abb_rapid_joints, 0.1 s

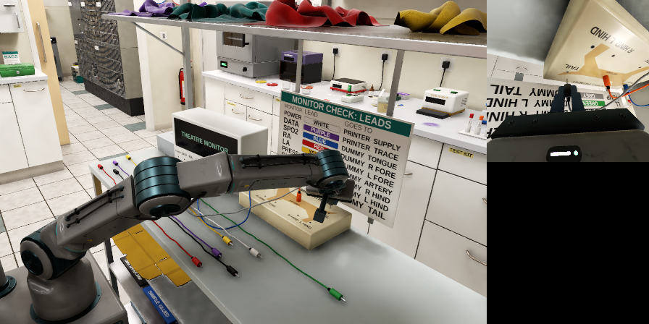R joints 63 51 54 62 0 57 118, 694 -300 957, 60 37 -70, -52 85 0, 12. Torso joints 351. Base. Camera -20 -827 1437, 56 72 -40, 79 -61 1
MoveAbsJ [62.5,51.0,54.0,62.1,0.0,56.8,117.8], vmax, fine, tool0;
g_MoveTo 11.6;
Set_torso [351.2];
Set_base [0.0,0.0,0.0];

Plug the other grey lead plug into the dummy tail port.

MoveAbsJ [62.9,51.1,54.1,62.6,0.2,56.5,117.5], vmax, fine, tool0;
g_MoveTo 0.0;
Set_base [-0.1,0.0,0.0];
